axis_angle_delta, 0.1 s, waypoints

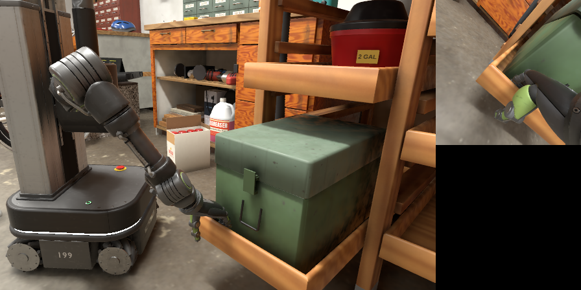R 453 -251 45, 6 6 -100, 70 71 8, 60, tips 16 11 113, 25 87 113, 7 89 115, -11 90 111, -28 89 95. Camera 493 -953 511, -3 95 -30, 100 3 2

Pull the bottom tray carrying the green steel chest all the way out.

position: -5.4 -5.5 -0.2; rotation: -0.50 -0.85 -0.14 1.4; gripper: 4.6; thumb: 0.0 0.0 0.0; index: -0.1 -1.1 0.1; middle: 0.0 0.0 0.0; ring: 0.0 0.0 0.0; little: 0.0 -0.1 0.0
